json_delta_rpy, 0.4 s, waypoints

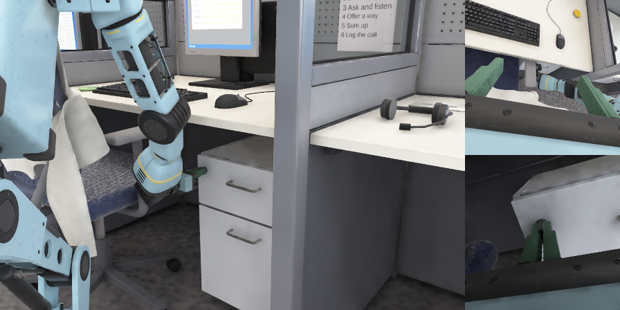R 524 -435 103, 71 -71 0, -71 -71 -1, 5. L 416 -41 729, 32 -70 -63, -77 -58 26, 110. Camera -755 -415 530, 96 -9 -28, -10 -100 -1

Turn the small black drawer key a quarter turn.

{"right": {"position": {"x": -0.1, "y": 0.1, "z": 0.0}, "rotation": {"roll": 19.7, "pitch": -18.5, "yaw": -3.3}, "grip": 0.00}, "left": {"position": {"x": -0.1, "y": 0.0, "z": 0.0}, "rotation": {"roll": 0.1, "pitch": -0.1, "yaw": 0.0}}}
